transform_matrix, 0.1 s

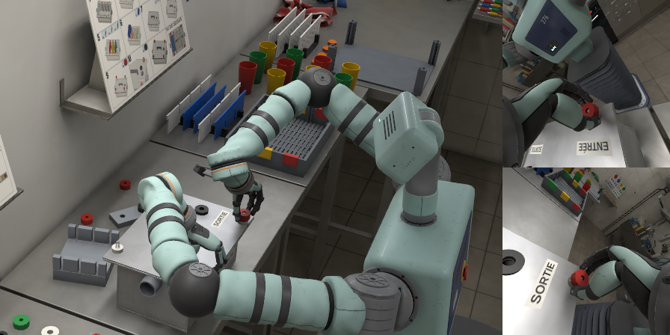R 432 -117 164, 0 0 -100, -34 -94 0, 31, tips 13 15 105, 20 59 105, 5 58 105. L 433 117 163, -1 1 -100, 90 43 0, 26, tips 13 -19 105, 20 -59 105, 5 -58 105. Base. Camera -36 1379 1256, 25 -81 -53, -93 -36 11
right matrix: 0.941 -0.337 -0.002 0.432 -0.337 -0.941 -0.001 -0.117 -0.002 0.002 -1.000 0.164; gripper: 0.031; thumb: 0.013 0.015 0.105; index: 0.020 0.059 0.105; middle: 0.005 0.058 0.105
left matrix: -0.428 0.904 -0.006 0.433 0.904 0.428 0.005 0.117 0.007 -0.003 -1.000 0.163; gripper: 0.026; thumb: 0.013 -0.019 0.105; index: 0.020 -0.059 0.105; middle: 0.005 -0.058 0.105
base: 0.000 0.000 0.000

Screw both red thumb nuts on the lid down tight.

right matrix: 0.954 -0.300 -0.004 0.433 -0.300 -0.954 -0.002 -0.118 -0.003 0.003 -1.000 0.164; gripper: 0.027; index: 0.020 0.057 0.105; middle: 0.005 0.053 0.105
left matrix: -0.462 0.887 0.000 0.433 0.887 0.462 0.004 0.116 0.004 0.002 -1.000 0.163; gripper: 0.024; thumb: 0.013 -0.018 0.105; index: 0.020 -0.055 0.105; middle: 0.005 -0.054 0.105
